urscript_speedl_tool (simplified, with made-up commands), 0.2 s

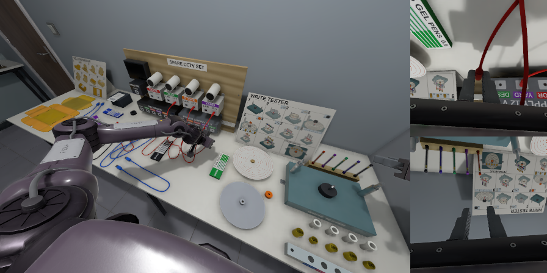R 532 344 229, 12 61 78, -99 0 16, 26. L 26 572 508, 41 77 49, -77 0 64, 11. Base. Head 24 46. Camera 659, 0 72 69, 100 0 0

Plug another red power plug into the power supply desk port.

right: speedl(in_tool([0.001, -0.002, 0.001, 0.00, 0.00, 0.00]), a=5)
right: rq_move(194)
left: speedl(in_tool([-0.080, 0.099, 0.103, -0.44, 0.01, -0.54]), a=5)
left: rq_move(255)
set_base([0.000, 0.000, 0.00])
set_head([0.00, 0.00])
